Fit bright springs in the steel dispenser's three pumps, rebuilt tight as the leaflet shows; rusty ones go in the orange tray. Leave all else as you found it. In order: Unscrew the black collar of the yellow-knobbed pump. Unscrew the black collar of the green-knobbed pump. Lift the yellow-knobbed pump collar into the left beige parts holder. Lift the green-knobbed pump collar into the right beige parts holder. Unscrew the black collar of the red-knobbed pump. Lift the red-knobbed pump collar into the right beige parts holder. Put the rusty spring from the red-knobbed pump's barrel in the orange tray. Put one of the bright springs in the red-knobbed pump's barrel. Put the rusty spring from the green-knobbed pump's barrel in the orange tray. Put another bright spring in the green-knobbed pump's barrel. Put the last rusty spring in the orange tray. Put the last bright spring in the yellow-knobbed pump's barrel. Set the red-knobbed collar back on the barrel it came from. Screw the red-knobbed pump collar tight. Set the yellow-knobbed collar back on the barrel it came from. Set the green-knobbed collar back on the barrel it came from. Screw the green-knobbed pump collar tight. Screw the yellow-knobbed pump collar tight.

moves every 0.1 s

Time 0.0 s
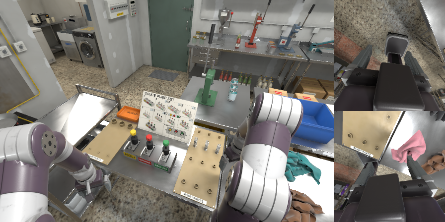C540 R576667348500600501596500528094e557554312 L422679323500600500596500527094e430558294

R500499499 L500499499
L500495499
L500487499
L499482498
L499482499501500500500
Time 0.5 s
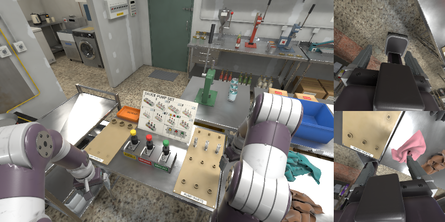C540 R576667348500600500596500528094e557554312 L422674323500600500596500527094e430555291

L500487499
R499499499 L500494499
R499499499
hold
hold
hold
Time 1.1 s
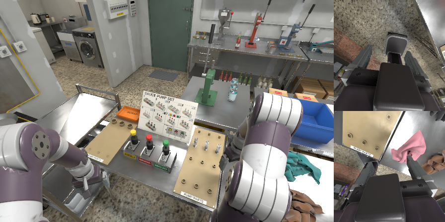C540 R576667348500600500596500528094e557554312 L422671323500600500596500527094e431553289

L500499498
L499499497
L499499497
hold
hold
B501501499
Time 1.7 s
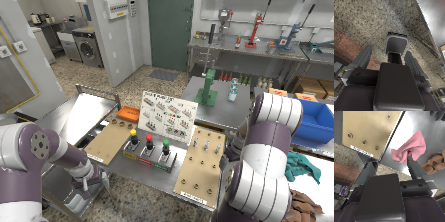C540 R576667348500600500596500528094e557554312 L421671322500600500596500527094e431553289

B504505493
B511511483
B519519471
B527527459
B533533449
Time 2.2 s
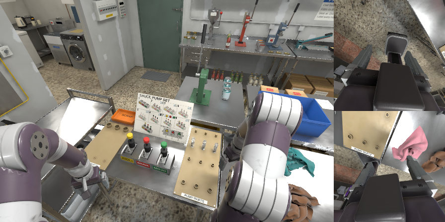C540 R575667349500600501596500528094e556554313 L421671323500600500596500527094e429553289

B539538440
B545542433
B548545428
B550547424
B551548423
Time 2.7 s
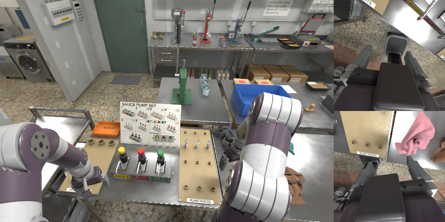C540 R576667349500600501596500528094e557554312 L421671323500600500596500527094e431553289

B551547424
B549545427
B545543432
B540539439
B534533448
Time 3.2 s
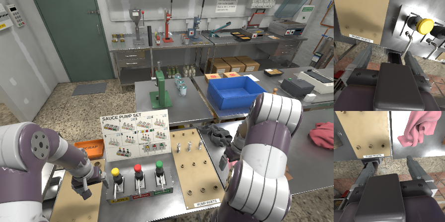C540 R576667348500600500596499528094e558554311 L422672322500600500596500527094e432553288

B528527458
B520521468
B512513480
hold
hold
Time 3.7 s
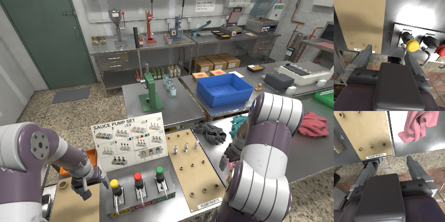C540 R576667348501600500596499528094e559554311 L422671322500600500596500527094e432553288

R500499498 L503497499 B500500500
R488492499 L503489501
R473485500 L504480504500501500493
R459479500 L509471506500505500500
R450478498500500501493 L517467508500510500481
